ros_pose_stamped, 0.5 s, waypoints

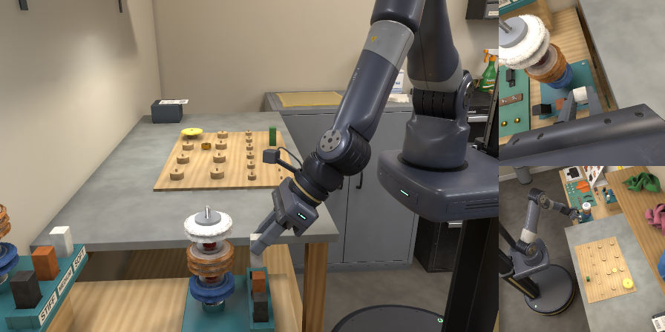R 553 257 921, 64 -8 -76, -11 -99 1, 21. Base. Camera 653 862 1302, -14 -92 -36, -99 15 -2
pose: {position: {x: 0.5528, y: 0.2565, z: 0.9214}, orientation: {x: 0.938, y: -0.051, z: 0.342, w: 0.023}}
gripper: {position: 0.0213}
base: {forward: 0.0000, left: 0.0000, turn_left: 0.000}

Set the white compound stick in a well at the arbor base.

pose: {position: {x: 0.5529, y: 0.2571, z: 0.9086}, orientation: {x: 0.938, y: -0.051, z: 0.343, w: 0.022}}
gripper: {position: 0.0003}
